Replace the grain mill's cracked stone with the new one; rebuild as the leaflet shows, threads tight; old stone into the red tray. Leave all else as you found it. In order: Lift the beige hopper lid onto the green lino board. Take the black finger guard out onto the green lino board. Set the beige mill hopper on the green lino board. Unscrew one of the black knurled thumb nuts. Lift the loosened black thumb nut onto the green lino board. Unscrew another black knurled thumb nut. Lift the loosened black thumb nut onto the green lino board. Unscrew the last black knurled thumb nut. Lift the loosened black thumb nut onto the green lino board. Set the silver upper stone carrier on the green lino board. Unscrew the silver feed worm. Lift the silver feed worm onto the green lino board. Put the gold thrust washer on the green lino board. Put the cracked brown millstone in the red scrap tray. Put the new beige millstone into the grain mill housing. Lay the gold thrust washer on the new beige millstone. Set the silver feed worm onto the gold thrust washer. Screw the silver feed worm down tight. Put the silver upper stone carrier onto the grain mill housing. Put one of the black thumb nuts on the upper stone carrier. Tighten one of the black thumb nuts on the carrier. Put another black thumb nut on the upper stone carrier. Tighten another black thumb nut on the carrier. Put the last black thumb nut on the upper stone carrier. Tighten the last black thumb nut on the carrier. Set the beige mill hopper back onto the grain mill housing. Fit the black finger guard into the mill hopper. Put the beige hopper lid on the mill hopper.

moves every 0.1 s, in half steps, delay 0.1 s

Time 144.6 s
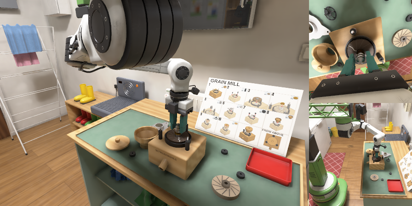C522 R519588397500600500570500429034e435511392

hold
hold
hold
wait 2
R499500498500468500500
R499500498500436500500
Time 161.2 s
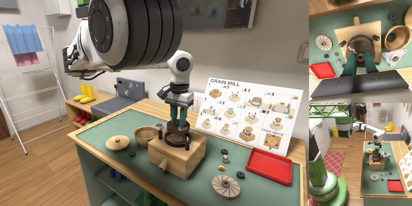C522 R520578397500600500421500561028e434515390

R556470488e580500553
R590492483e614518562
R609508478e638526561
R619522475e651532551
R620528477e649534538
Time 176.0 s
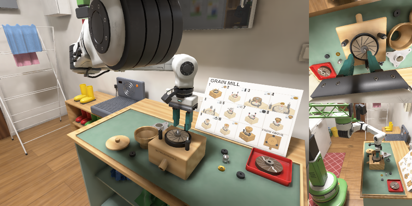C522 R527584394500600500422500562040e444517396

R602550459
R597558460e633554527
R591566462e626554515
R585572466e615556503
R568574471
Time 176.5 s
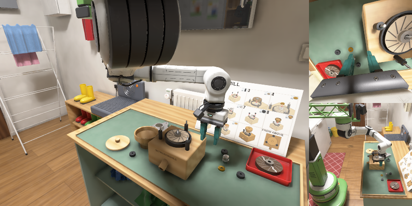C522 R552598384499600500422500562040e472530401

R546570478
R523552488
R506532495
R499516498
R499508498
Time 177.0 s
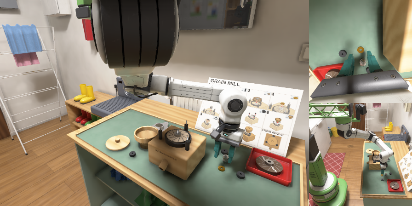C522 R561612381500600500422500562040e479537399

hold
hold
hold
R498520497
R498540497
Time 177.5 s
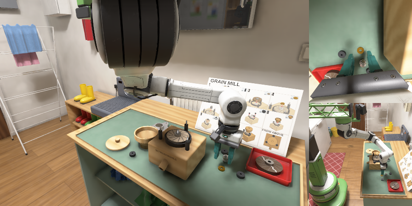C522 R561614381500600500422500562040e479538398

R498550497e525526486
R499546498
R499532498
R499516498500500500478
hold
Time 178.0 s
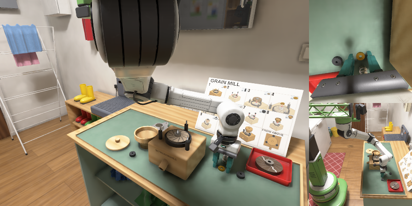C522 R561624381500600500422500562040e480542396

hold
hold
hold
hold
hold
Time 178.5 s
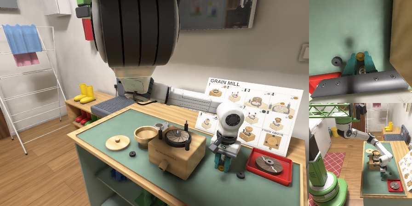C522 R561624381500600500422500562025e480542396

hold
R498488497500500500490
R498476497
R499460498
R497446500
R485430504e502472516
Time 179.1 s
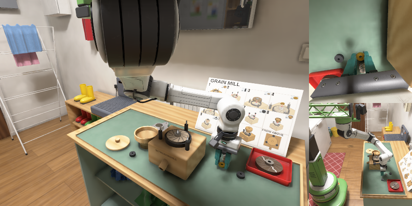C522 R561616381500600500422500562025e479539398

R467420510e483462518
R442414519e458456514
R421416524e438456507
R408422531e422456499
R404430535e418456491
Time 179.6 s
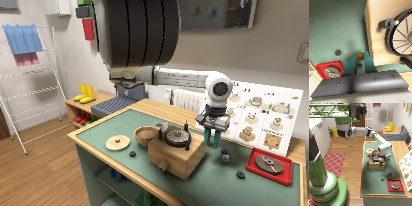C522 R545595387500600500422500562025e461525400

R399438536e417458482
R399446536e419460476
R408466531
R426488525
R457508512
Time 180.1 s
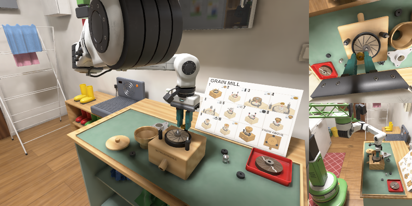C522 R521584396500600499422501562025e435514391

R482516503
R497514500
R499506498
R500502497
hold
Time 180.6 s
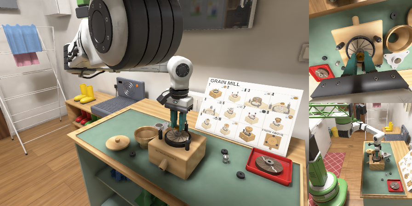C522 R519586397500600500422500562025e434515390

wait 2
R499502498
R499506498502500499500
R499510498
R499512498
R499512498
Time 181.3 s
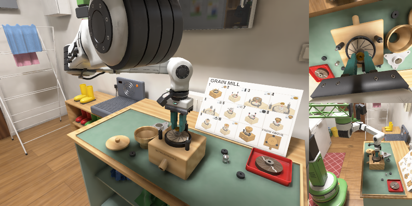C522 R519588397500600500422500562025e434517389

R499512498
R499512498
R499512498
R499512498
R499512498
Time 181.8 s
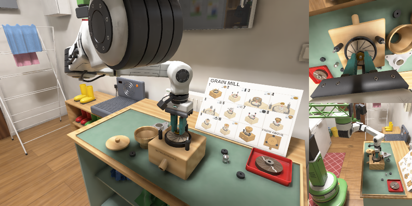C522 R520591397500600500422500562025e434518389

R499508498
hold
hold
hold
R498502497500500500515
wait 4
R499500498
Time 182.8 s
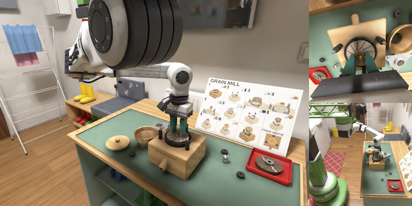C522 R519592397500600500422500562039e434519389

hold
hold
R499496498
R499478498
R503460498
R528460494e554490539
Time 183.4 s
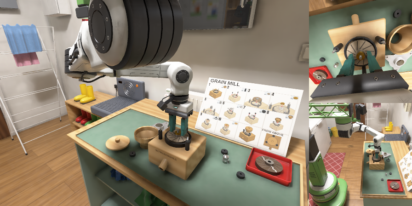C522 R520589397500600500422500562040e434517390

R558474491
R589502488
R605528483
R614546482
R612554483e643548530
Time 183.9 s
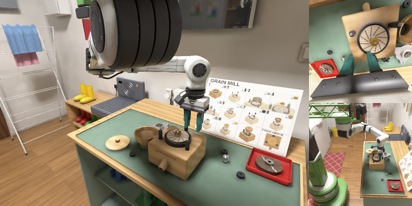C522 R540588394500600500422500562040e458521400

R608562484e640548517
R602568486e631550504
R585570486
R562566489
R532552493
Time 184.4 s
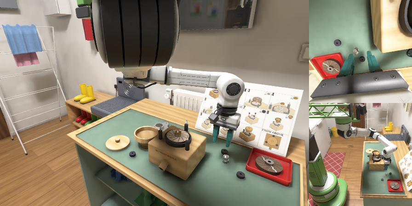C522 R566605391500600500422500562040e484531401

R510534497
R500516500
R498508497
R498502497
hold
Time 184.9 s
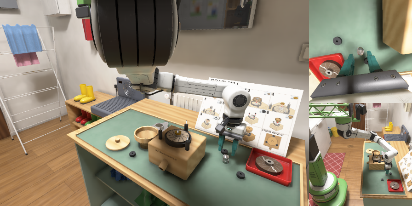C522 R568612390500600500422500562040e485534400

hold
hold
R499520498
R499540498
R499550496e532528486
R499546496
